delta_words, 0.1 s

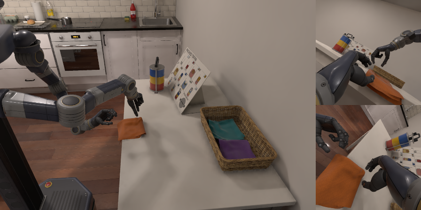R -114 684 961, 26 96 -13, -9 16 98, 38, tips 15 21 124, 23 73 126, 6 73 125, -10 40 66, -21 39 60. L -253 742 973, 88 -7 -47, -34 58 -74, 33, tips 15 -23 124, 24 -71 125, 7 -71 125, -10 -40 66, -21 -39 59. Base. Camera 1604, 0 55 83, 100 0 0

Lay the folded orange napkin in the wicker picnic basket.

R left 4 up 11 near 15 tipaway 5 cw 6 tipleft 1 open 3t500498500i500502500m500501500r500500500l501500499 L up 1 near 1 tipaway 4 tipleft 1 open 1t500501500i500499500m500500500r500500500l501500499 B500500500
